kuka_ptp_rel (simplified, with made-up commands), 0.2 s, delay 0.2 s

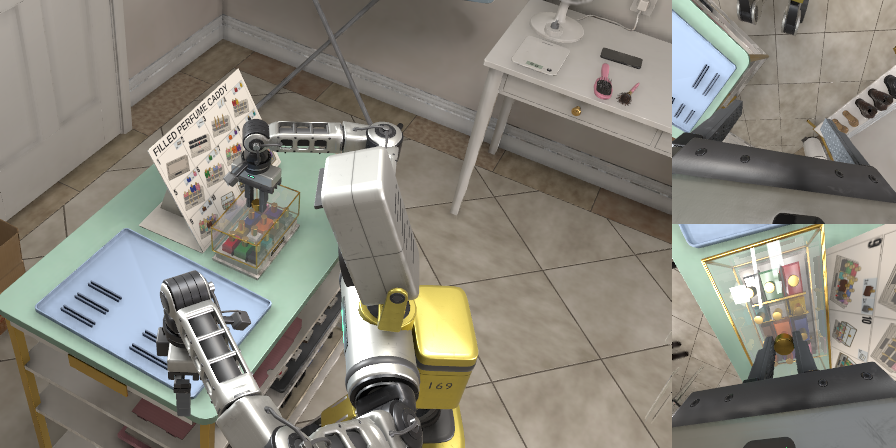R joints 73 104 -74 107 -86 92 -59, 277 -522 901, -5 0 -100, 88 -47 -4, 25. L joints 134 36 -103 100 -53 98 -118, 380 136 1107, 0 0 -100, 0 100 0, 110. Torso joints 339. Base. Camera 297 901 2207, -11 -72 -69, -99 4 12

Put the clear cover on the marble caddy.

R: PTP_REL {A1 -0.21, A2 -0.02, A3 -0.29, A4 -0.15, A5 -0.10, A6 -0.48, A7 -0.15}
R: GRIP(0.0)
